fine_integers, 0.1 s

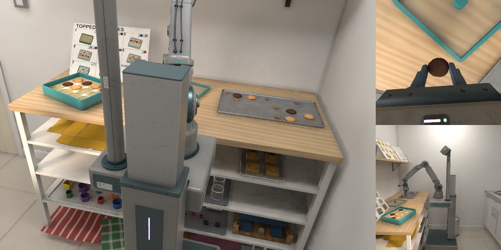R 518 124 114, 1 -1 -100, 52 -85 1, 47. Base. Camera -745 -189 630, 85 16 -50, 22 -97 6
51785,12386,11418,30145,8462,66,4734,0,0,0

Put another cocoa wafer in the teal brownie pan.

50143,19366,11407,30221,8476,140,4247,3,2,-1
